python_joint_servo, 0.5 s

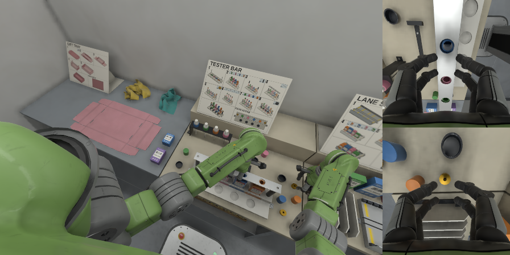R joints 20 22 16 54 144 111 124, 554 -370 52, 0 0 -100, 100 -1 0, 32, tips 18 -24 147, 18 24 147, -18 24 146, -18 -24 147. L joints -33 -14 77 36 42 -121 74, 445 -41 146, 0 0 -100, -100 1 0, 33, tips 19 25 146, 18 -24 146, -18 -24 146, -18 25 146. Torso joints 812. Base. Camera 102 28 851, 55 24 -80, 40 -92 0
right.servo_j([0.350, 0.381, 0.283, 0.938, 2.510, 1.946, 2.165])
right.gripper.move(0.032)
right.move_thumb(0.018, -0.024, 0.147)
right.move_index(0.018, 0.024, 0.147)
right.move_middle(-0.018, 0.024, 0.146)
right.move_ring(-0.018, -0.024, 0.147)
left.servo_j([-0.581, -0.244, 1.338, 0.623, 0.726, -2.120, 1.299])
left.gripper.move(0.033)
left.move_thumb(0.019, 0.025, 0.146)
left.move_index(0.018, -0.024, 0.146)
left.move_middle(-0.018, -0.024, 0.146)
left.move_ring(-0.018, 0.025, 0.146)
torso.move(0.812)
base.move(0.000, 0.000, 0.000)

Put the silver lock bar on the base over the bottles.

right.servo_j([0.350, 0.378, 0.283, 0.939, 2.511, 1.944, 2.166])
right.move_thumb(0.018, -0.023, 0.147)
right.move_middle(-0.018, 0.024, 0.147)
right.move_ring(-0.018, -0.023, 0.147)
left.servo_j([-0.579, -0.244, 1.306, 0.627, 0.702, -2.071, 1.270])
left.gripper.move(0.019)
left.move_thumb(0.018, 0.000, 0.136)
left.move_index(0.018, 0.011, 0.129)
left.move_middle(-0.018, 0.012, 0.128)
left.move_ring(-0.018, -0.010, 0.129)
torso.move(0.813)
